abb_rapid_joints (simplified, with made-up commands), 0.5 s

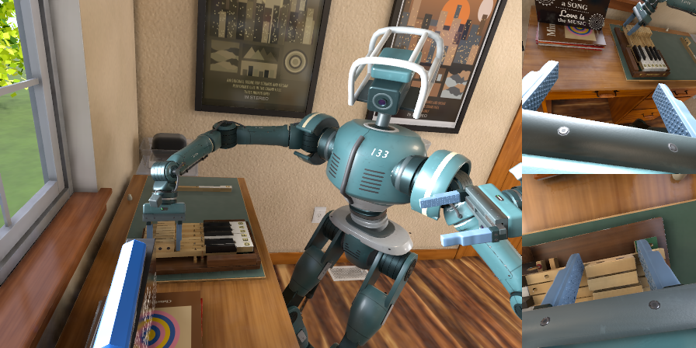R joints 84 44 -94 70 -74 61 -42, 602 -242 79, 20 37 -91, 88 -47 0, 63. L joints 1 53 58 136 -63 90 -1, 299 291 357, 59 -70 -41, -74 -67 9, 110. Torso joints 357. Base. Camera 919 441 631, -64 -67 -39, -75 65 11
T_ROB_R: MoveAbsJ [84.2,44.0,-94.2,69.5,-74.4,61.4,-41.6], v10, fine, tool0;
T_ROB_R: g_MoveTo 62.9;
T_ROB_L: MoveAbsJ [1.1,52.7,57.7,136.5,-63.3,90.4,-1.4], v10, fine, tool0;
T_ROB_L: g_MoveTo 110.0;
Set_torso [356.6];
Set_base [0.0,0.0,0.0];

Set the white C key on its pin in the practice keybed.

T_ROB_R: MoveAbsJ [87.4,50.0,-92.8,74.0,-73.6,65.8,-42.0], v100, fine, tool0;
T_ROB_L: MoveAbsJ [1.1,52.8,57.6,136.5,-63.3,90.3,-1.4], v10, fine, tool0;
Set_base [-0.1,-0.1,0.0];
